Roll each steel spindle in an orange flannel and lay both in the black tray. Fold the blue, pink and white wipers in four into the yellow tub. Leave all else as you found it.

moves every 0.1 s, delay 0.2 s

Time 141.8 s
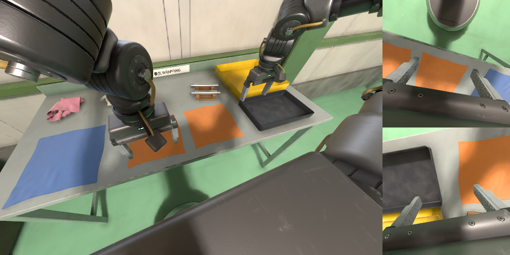C551 R571592371500600500407500463110e607497326 L474575296500600500407500463110e416484281 E478552

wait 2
R502499500
R504498501501501501500
R507496502501501502500
R510495502502501502500
R513495502502501503500
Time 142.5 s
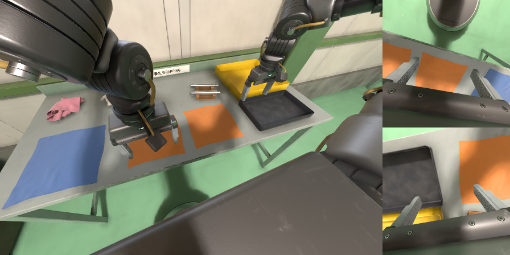C551 R572591371499600501407499464110e608497325 L475575296500600500407500463110e416484281 E478552

R515494503502502504500e516502487
R518494503503502505500e518502485
R519494503503502505500
R521495502503502506500
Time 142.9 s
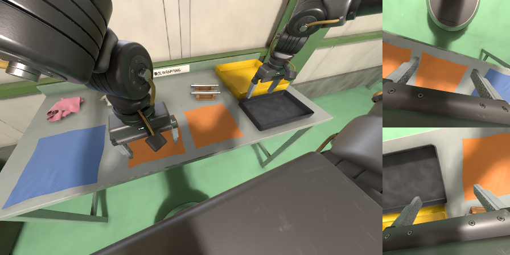C551 R577589372494600504406496466110e614498321 L474575296500600500407500463110e416484281 E478552

R521496502504502507500
R521497501504502507500e525514480
R520500501504502508500e524515480
R518502501504501509500e525520480
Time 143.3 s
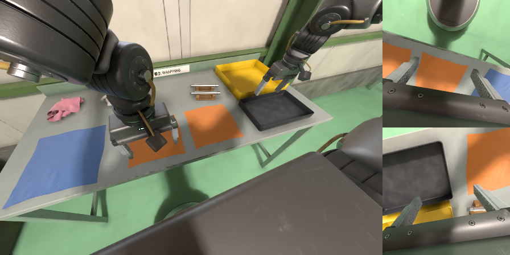C551 R586587373485598509406488468110e624503314 L474576296500600500407500463110e416484281 E478552

R516505501504500510500e525526482
R514508501505499511500e524530483
R509511501505498512500
R503513502505497512500
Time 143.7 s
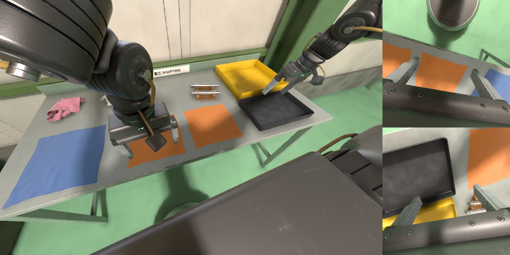C551 R594588374471595515408477468110e634511306 L474575296500600500407500463110e416484281 E478552

R496515504505495512500
R490516507506494512500e512543498
R483516509506492513500e509545502
R475516510507491513500e502546508
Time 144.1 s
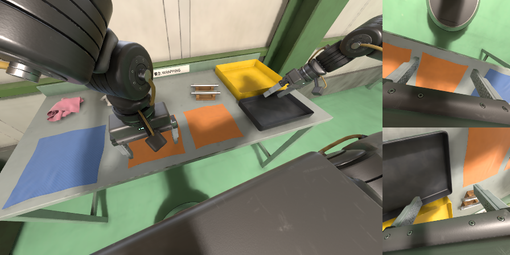C551 R594594375454586520415464460110e642526301 L474575296500600500407500463110e416484281 E478552

R467514511507489513500e499544513
R459511514509488512500e494542517
R453508515509487511500e488538522
R446503516510485511500e482535527
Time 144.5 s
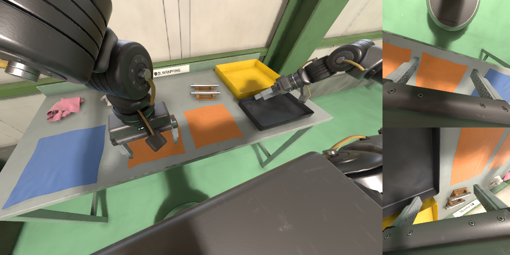C551 R583600380435574520430454445110e644545303 L474575296500600500407500463110e416484281 E478552

R441497516511483510500e477528533
R438492515512483509500e474521534
R434485514513482507500e469513537
R432482511514482506500e466508539
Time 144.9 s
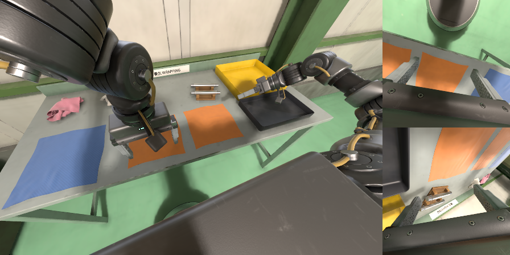C551 R560601386421560514452455425110e637560315 L474575296500600500407500463110e416484281 E478552

R432479508515481504500e463501538
R434480504514482502500e462493537
R437482501513483499500e460486537
R442490498511484494500e457480534
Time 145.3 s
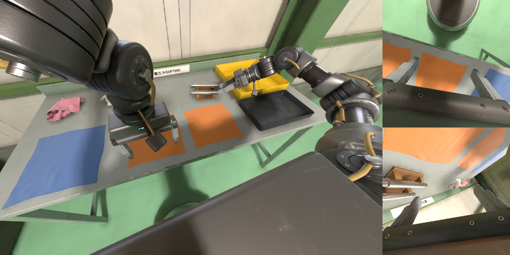C551 R531593391415553502479470407110e623563331 L474575296500600500407500463110e416484281 E478552

R449500496509486489500e456475530
R461510497507489485500e460472524
R474517498506492483500e463470519 Le499500499
R485519500506495481500e465470514
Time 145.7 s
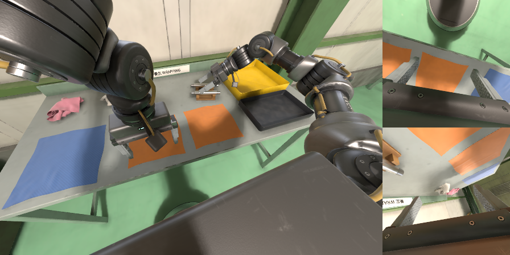C551 R508591390422562492498485401110e605555345 L475575296500600500407500463110e416484281 E478552

R493517503507497480500e468467511
R501517506507498479500e471469508
R507511510508499480500e474470505
R511507512509500481500e474470503
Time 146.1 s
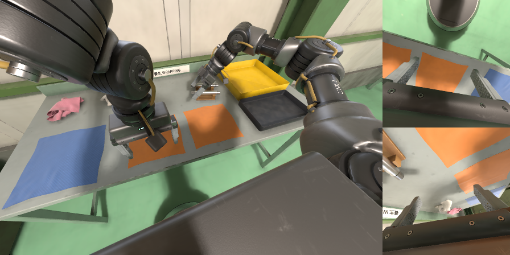C551 R502599391442581493503494400110e590543352 L474575296500600500407500463110e416484281 E478552

R514502514509501482500e476471501
R517498515509501483500e478472499
R518495516509501484500e481473497
R519492516509502486500e482475497
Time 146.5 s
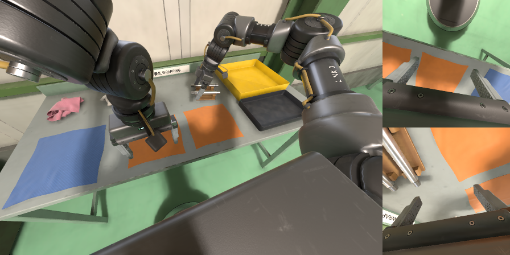C551 R507601396466594504502505400110e579530354 L474575296500600500407500463110e416484281 E478552

R518490516508502487500e484477496
R518489514507502488500e487480495
R516489513507502490500e487483496
R514489511506501492500e491486496
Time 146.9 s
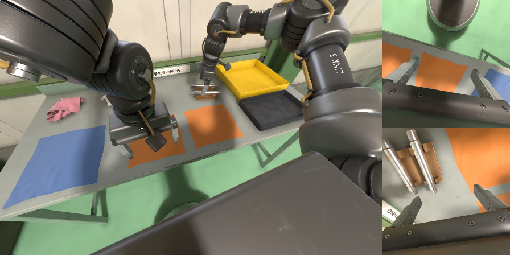C551 R515598403485598516502517401110e572520352 L474575296500600500407500463110e416484281 E478552

R512490509505501493500e493488496
R510492507504501495500e494491497
R506495504502501497500
R503497502501501498500
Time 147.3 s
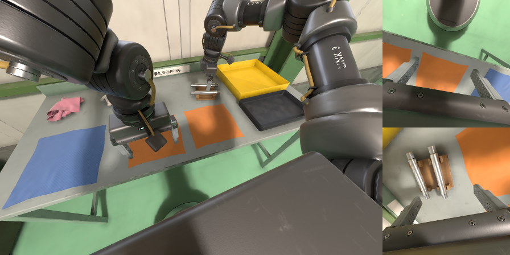C551 R521594407497597524503524403110e568514350 L474575296500600500407500463110e416484281 E478552

hold
hold
R500505503500500500488
R500511506500500500465
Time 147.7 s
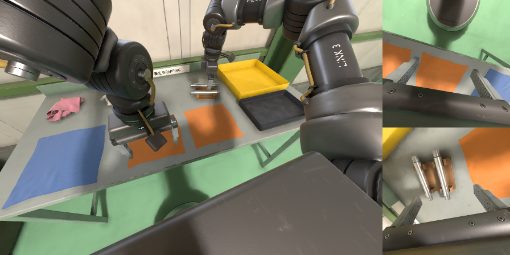C551 R522592408499597526502526403110e567512350 L474575296500600500407500463110e416484281 E478552

R500518509
R499522511500501500460
R499524512500501500464
R499524511501501500471e496523508
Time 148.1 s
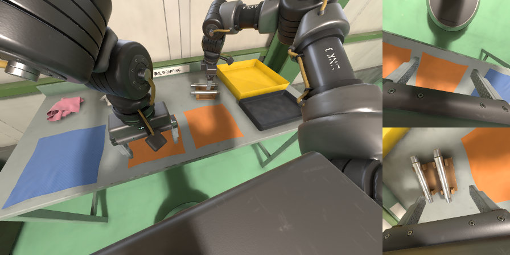C551 R522598411500597526502526403086e566515351 L474575296500600500407500463110e416484281 E478552

R500524510e497522507
R501526509
R500526508
R499525507
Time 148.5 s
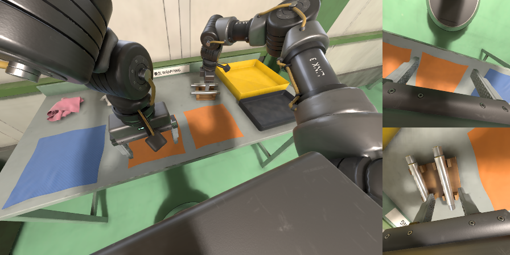C551 R522608415500597526501526403050e563524354 L474575296500600500407500463110e416484281 E478552

R499523506
R500521505
R500516504
R500511503
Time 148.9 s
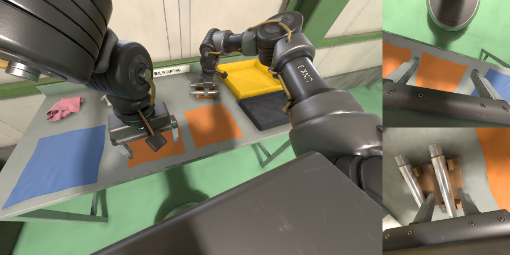C551 R522618418500597526501526403050e561531356 L475575296500600500407500463110e416484281 E478552

R500506502
hold
hold
hold
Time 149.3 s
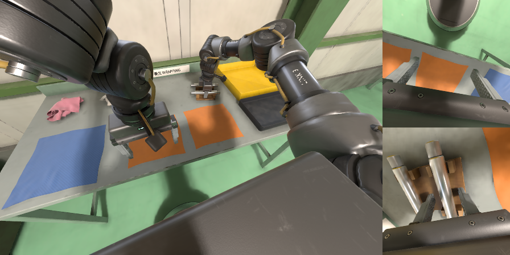C551 R522623419500596526501526404050e559535357 L474575296500600500407500463110e416484281 E478552

R500499500
hold
R500499500
hold
R500499500
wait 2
R500500500500500500460
R500500500500500500460
R500500500500500500460
R500500499500500500460
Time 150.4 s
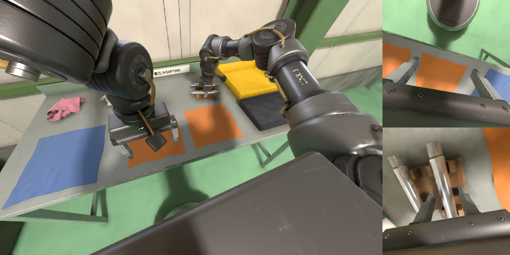C551 R522623420500596526501526404050e559535357 L474575296500600500407500463110e416484281 E478552

R500500499500500500472
R500499500
hold
hold
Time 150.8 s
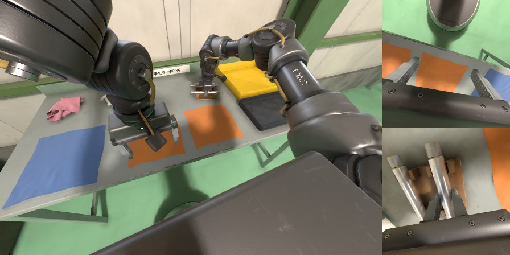C551 R522623419500596526501526404024e559535357 L474575296500600500407500463110e416484281 E478552

R500488499
R499477497
R496465493500497500500
R493461486499493499500
R487472480499488499500e503477495
R483488477498484498500e501485496
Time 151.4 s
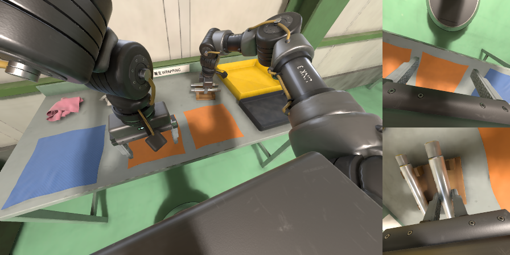C552 R521616418500597526502526403024e560530355 L474575296500600500407500463110e416484280 E478552

R482499476498482497500e498492498
R481499476498482498500e497494499
R481499475498483498500e496493498
R482498475498483498500e495493498
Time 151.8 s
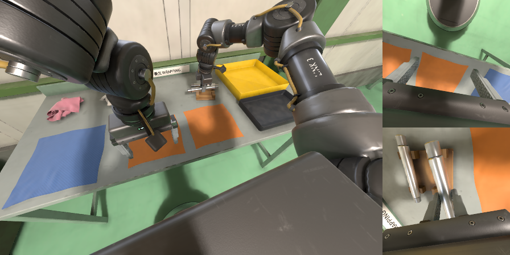C551 R515609410497597523523523406024e561524354 L474575296500600500407500463110e416484281 E478552

R482498475498482498500e494495499
R482498476498482498500e493495499
R482499476498483498500e491493498
R482499475498483498500e490493498
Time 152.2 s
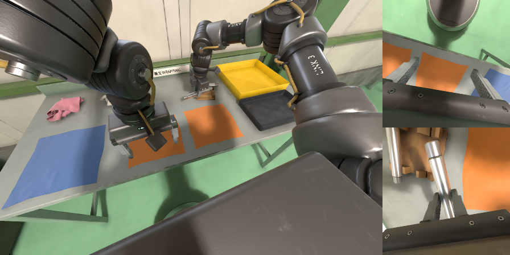C551 R508610400495598519548519414024e559521354 L475575296500600500407500463110e416484281 E478552

R482499475498483498500e489494498
R482499475498482498500
R482499475498482497500
R483498476498483498500
